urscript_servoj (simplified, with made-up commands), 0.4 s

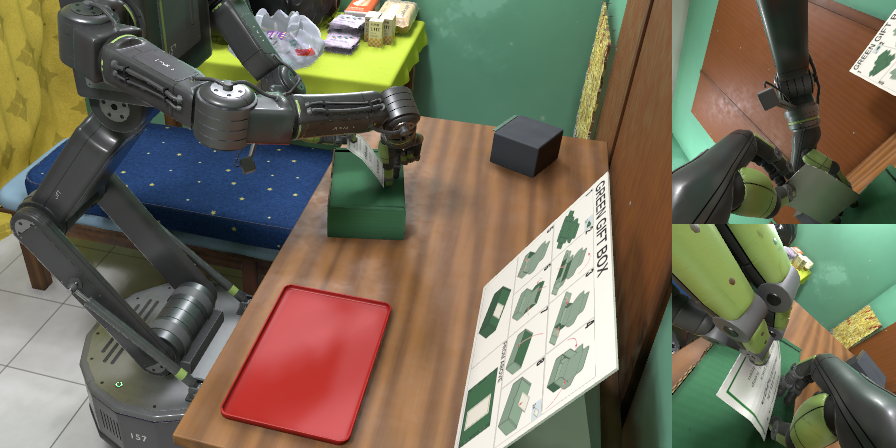R joints 81 25 -90 65 117 -63 -64, 542 -54 884, 0 1 -100, -8 100 1, 21, tips 15 31 123, 24 69 125, 6 66 124, -10 41 61, -21 40 55. L joints 42 -10 -83 91 -58 -111 62, 461 -74 967, 75 42 -52, -56 -1 -83, 0, tips 15 -42 124, 24 -53 125, 7 -53 125, -10 -41 57, -22 -40 52. Torso joints 406. Base. Camera 761 -1262 1615, -21 79 -57, 96 27 2
right: servoj([1.4060, 0.4292, -1.5683, 1.1365, 2.0449, -1.0968, -1.1199])
right: rq_move(198)
right: set_thumb([0.015, 0.031, 0.123])
right: set_index([0.024, 0.069, 0.125])
right: set_middle([0.006, 0.066, 0.124])
right: set_ring([-0.010, 0.041, 0.061])
right: set_little([-0.021, 0.040, 0.055])
left: servoj([0.7375, -0.1678, -1.4559, 1.5893, -1.0141, -1.9306, 1.0777])
left: rq_move(255)
left: set_thumb([0.015, -0.042, 0.124])
left: set_index([0.024, -0.053, 0.125])
left: set_middle([0.007, -0.053, 0.125])
left: set_ring([-0.010, -0.041, 0.057])
left: set_little([-0.022, -0.040, 0.052])
set_torso([0.406])
set_base([0.000, 0.000, 0.0000])

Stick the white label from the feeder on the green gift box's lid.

right: servoj([1.4438, 0.3559, -1.5388, 0.9959, 2.0496, -1.1872, -1.1481])
right: rq_move(180)
right: set_thumb([0.015, 0.025, 0.124])
right: set_index([0.024, 0.068, 0.125])
right: set_middle([0.006, 0.068, 0.125])
right: set_ring([-0.010, 0.041, 0.063])
right: set_little([-0.021, 0.039, 0.057])
left: servoj([0.7430, -0.1589, -1.4430, 1.5806, -1.0058, -1.9116, 1.0862])
left: set_thumb([0.016, -0.051, 0.121])
left: set_index([0.023, -0.049, 0.123])
left: set_middle([0.006, -0.048, 0.122])
left: set_ring([-0.010, -0.042, 0.057])
left: set_little([-0.021, -0.041, 0.051])
